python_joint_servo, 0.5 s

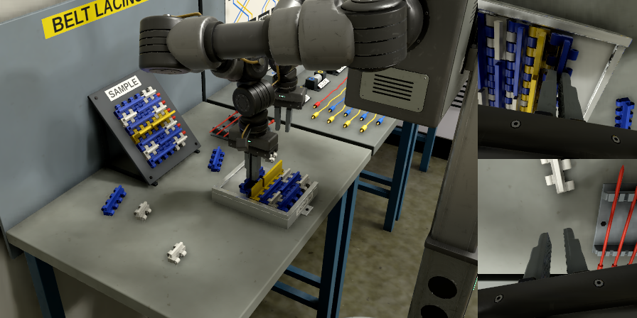R joints 84 17 -122 108 -59 -15 -105, 419 -145 67, 0 0 -100, 97 22 0, 18. L joints 80 13 -118 116 -66 -21 101, 365 116 74, 0 0 -100, 100 0 0, 5. Torso joints 906. Base. Camera -181 1057 815, 44 -71 -54, -85 -53 0
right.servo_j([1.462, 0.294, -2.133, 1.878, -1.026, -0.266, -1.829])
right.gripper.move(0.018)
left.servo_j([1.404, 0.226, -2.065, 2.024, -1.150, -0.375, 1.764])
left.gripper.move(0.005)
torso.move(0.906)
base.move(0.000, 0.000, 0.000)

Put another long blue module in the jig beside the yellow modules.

left.servo_j([1.389, 0.224, -2.069, 2.011, -1.143, -0.386, 1.752])
left.gripper.move(0.000)
